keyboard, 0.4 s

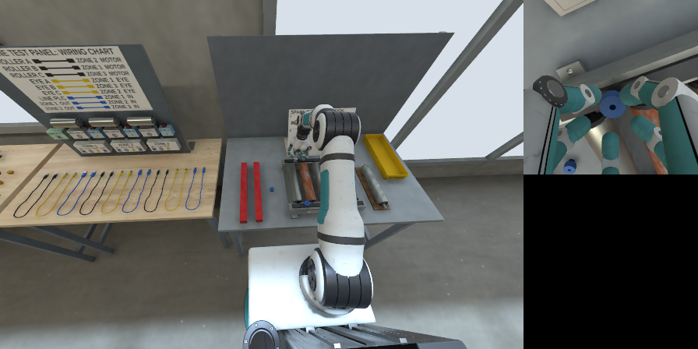R 211 767 711, 0 100 0, 29 0 -96, 40, tips 0 -28 147, 26 -9 147, 16 23 147, -17 23 147, -27 -9 146. Base. Camera 886, 0 80 60, 100 0 0

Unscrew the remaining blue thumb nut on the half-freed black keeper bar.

> d1 f16 w1 e7
